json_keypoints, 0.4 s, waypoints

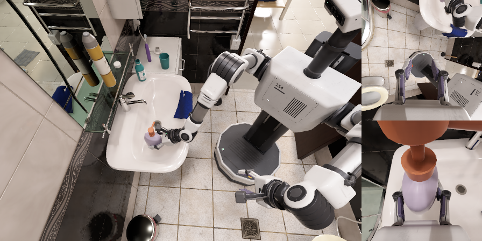R 697 -323 79, 56 -59 -58, -73 -69 0, 55. L 596 95 305, -6 -47 -88, -59 -70 41, 48. Camera 824 57 904, -33 -39 -86, -75 66 -2
{"right": {"points": [629.7, -251.9, 148.7, 724.3, -296.9, 79.0, 669.6, -348.7, 79.0]}, "left": {"points": [602.8, 151.4, 411.1, 576.0, 71.3, 319.4, 616.1, 118.6, 291.6]}}

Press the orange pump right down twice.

{"right": {"points": [577.6, -195.4, 148.7, 679.4, -205.7, 78.0, 652.7, -265.6, 78.7]}, "left": {"points": [638.6, 71.8, 343.8, 604.0, -21.3, 275.5, 625.1, -17.6, 264.0]}}
